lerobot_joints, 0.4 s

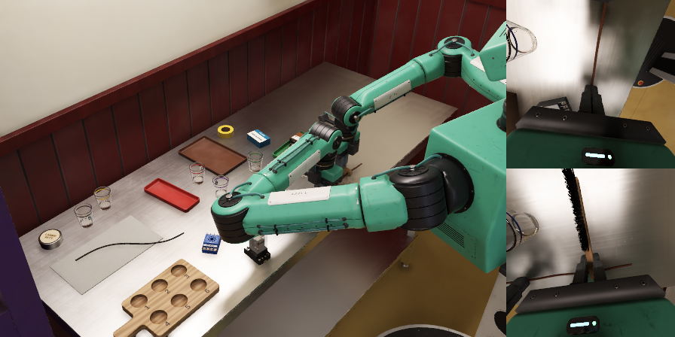R joints 93 11 -106 96 -88 74 -113, 526 46 12, 0 0 -100, 29 -96 0, 11. L joints 66 48 -77 125 74 -95 0, 453 187 12, -1 0 -100, -96 -28 0, 1. Torso joints 597. Base. Camera -481 1002 1038, 68 -43 -60, -53 -85 0
{"right_j1.pos": 93.2, "right_j2.pos": 10.8, "right_j3.pos": -106.3, "right_j4.pos": 95.6, "right_j5.pos": -88.4, "right_j6.pos": 74.2, "right_j7.pos": -112.8, "right_grip.pos": 10, "left_j1.pos": 65.9, "left_j2.pos": 48.0, "left_j3.pos": -76.6, "left_j4.pos": 124.6, "left_j5.pos": 74.1, "left_j6.pos": -95.3, "left_j7.pos": 0.0, "left_grip.pos": 1, "t1.pos": 596.9, "forward.pos": 0.0, "left.pos": 0.0, "turn_left.pos": 0.0}

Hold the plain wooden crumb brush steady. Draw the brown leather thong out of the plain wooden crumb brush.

{"right_j1.pos": 93.2, "right_j2.pos": 10.8, "right_j3.pos": -106.3, "right_j4.pos": 95.6, "right_j5.pos": -88.4, "right_j6.pos": 74.2, "right_j7.pos": -112.8, "right_grip.pos": 0, "left_j1.pos": 65.8, "left_j2.pos": 53.2, "left_j3.pos": -75.3, "left_j4.pos": 127.2, "left_j5.pos": 75.6, "left_j6.pos": -94.9, "left_j7.pos": -2.5, "left_grip.pos": 0, "t1.pos": 596.9, "forward.pos": 0.0, "left.pos": 0.0, "turn_left.pos": 0.0}
